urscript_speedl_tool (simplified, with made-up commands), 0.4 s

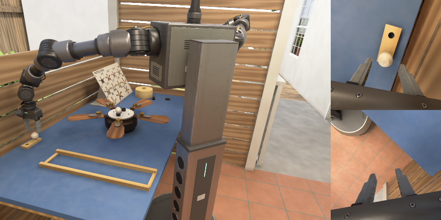R 271 370 1569, 0 100 0, -65 0 76, 40. L -676 601 1065, 0 100 0, -97 0 23, 56. Base. Camera 1436, 2 39 92, 100 -6 0

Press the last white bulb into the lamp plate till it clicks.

right: speedl(in_tool([0.000, 0.000, 0.000, 0.00, 0.00, 0.00]), a=5)
right: rq_move(162)
left: speedl(in_tool([-0.001, -0.001, 0.082, 0.00, 0.00, 0.00]), a=5)
left: rq_move(206)
set_base([0.000, 0.000, 0.000])
